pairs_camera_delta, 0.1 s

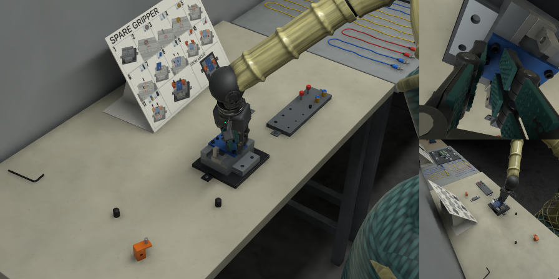R 71 6 1710, 13 58 80, -90 -27 34, 17. Base. Camera 1164, 0 -78 -63

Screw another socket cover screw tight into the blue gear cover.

position x=-7 y=-1 z=+1 rotation rx=+0.1 ry=-20.6 rz=-16.6 | base forward=+0 left=+0 turn_left=+0.0
